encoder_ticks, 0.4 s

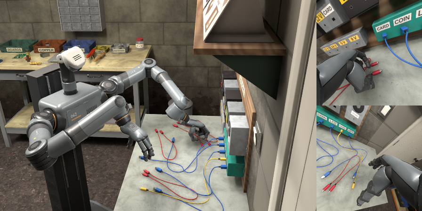R joints 79 58 -48 113 -113 95 -114, 503 -49 201, 0 0 -100, 100 0 0, 96, tips 17 -13 122, 29 106 123, 6 107 125, -18 107 121. L joints 67 97 -78 112 -131 62 -75, 559 401 29, 26 -4 -96, -59 -80 -13, 9, tips 17 -28 108, 26 -64 109, 6 -44 75, -13 -40 67. Torso joints 566. Base. Camera 1256 -959 1002, -52 73 -45, 82 57 -3
2951,2711,1500,3329,761,3132,745,96,17,-13,122,29,106,123,6,107,125,-18,107,121,2810,3155,1162,3319,558,2749,1198,9,17,-28,108,26,-64,109,6,-44,75,-13,-40,67,566,0,0,2048

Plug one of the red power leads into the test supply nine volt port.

2951,2710,1499,3327,760,3132,745,96,17,-13,122,29,106,124,6,107,125,-18,107,121,2807,3147,1161,3312,555,2750,1204,9,17,-28,108,25,-64,109,6,-44,75,-13,-41,67,566,0,0,2048
